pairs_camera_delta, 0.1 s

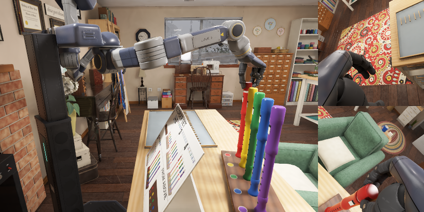R 363 -86 782, 2 95 33, 96 -11 26, 23, tips 15 27 124, 24 65 126, 6 65 125, -10 43 56, -22 42 51. L -298 -250 1428, 0 96 28, -90 13 -42, 50, tips 15 -15 124, 23 -79 126, 7 -79 125, -10 -41 66, -21 -39 59. Base. Camera 496, -1 -96 -29

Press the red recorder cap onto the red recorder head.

R: position x=+0 y=+3 z=+0 grip=-15 thumb thumb_x=+4 thumb_y=+23 thumb_z=-8 index index_x=-2 index_y=-13 index_z=-4 middle middle_x=+0 middle_y=-9 middle_z=-3 ring ring_x=+0 ring_y=+0 ring_z=+0 little little_x=+0 little_y=+0 little_z=+0 | L: position x=+0 y=+0 z=+0 rotation rx=+0.0 ry=+0.0 rz=-0.1 grip=-1 thumb thumb_x=+0 thumb_y=+0 thumb_z=+0 index index_x=+0 index_y=+0 index_z=+0 ring ring_x=+0 ring_y=+0 ring_z=-1 little little_x=+0 little_y=+0 little_z=+0
